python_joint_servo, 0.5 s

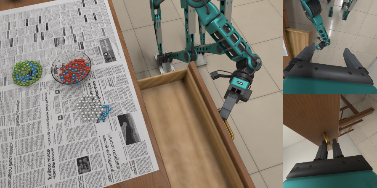R joints 45 -1 -56 32 -45 -73 30, 652 -233 669, 67 -71 -20, 0 27 -96, 21. L joints 124 -2 -93 69 -56 98 -107, 402 -79 1053, 0 0 -100, 0 100 0, 94. Torso joints 74. Camera 753 -544 1253, -40 11 -91, 28 96 0
right.servo_j([0.793, -0.013, -0.981, 0.567, -0.777, -1.276, 0.529])
right.gripper.move(0.021)
left.servo_j([2.171, -0.043, -1.630, 1.206, -0.979, 1.704, -1.871])
left.gripper.move(0.094)
torso.move(0.074)

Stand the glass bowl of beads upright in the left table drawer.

right.servo_j([0.754, 0.005, -0.981, 0.682, -0.781, -1.346, 0.490])
right.gripper.move(0.028)
